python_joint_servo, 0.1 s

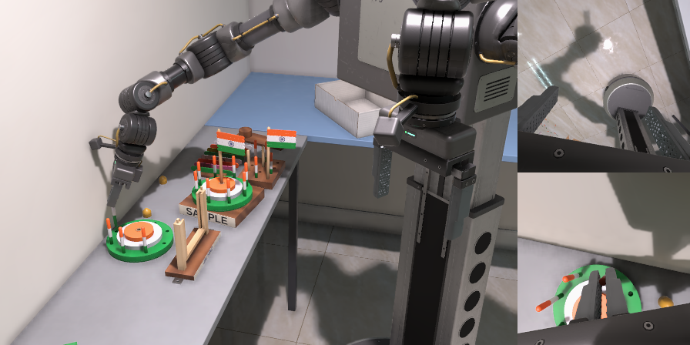R joints 40 49 -51 72 -52 -39 110, 584 -501 113, 37 -18 -91, -43 -90 0, 7. L joints -41 137 44 104 -74 31 141, 495 394 505, 0 0 -100, 0 -100 0, 110. Torso joints 890. Base. Camera 1019 827 908, -49 -73 -47, -83 56 -2
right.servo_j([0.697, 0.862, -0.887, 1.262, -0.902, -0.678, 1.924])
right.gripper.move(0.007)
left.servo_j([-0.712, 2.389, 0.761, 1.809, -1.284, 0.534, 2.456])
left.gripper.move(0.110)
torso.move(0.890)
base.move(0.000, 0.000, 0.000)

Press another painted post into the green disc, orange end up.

right.servo_j([0.689, 0.862, -0.891, 1.260, -0.885, -0.676, 1.914])
right.gripper.move(0.000)
